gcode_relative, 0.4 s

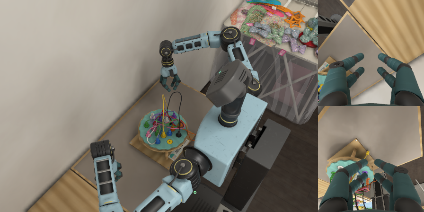R 452 -236 208, -26 14 -95, -54 -84 2, 14, tips 19 -15 131, 19 15 131, -19 15 131, -19 -15 131. L 363 337 230, 0 0 -100, 68 73 0, 30, tips 18 23 131, 19 -23 131, -19 -23 131, -19 23 131. Base. Camera -99 628 1360, 36 -50 -79, -81 -59 0

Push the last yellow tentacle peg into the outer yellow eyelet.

T1 G91 G1 X-9.0 Y1.9 Z-45.3 A5.3 B7.4 C-13.2 S13.7
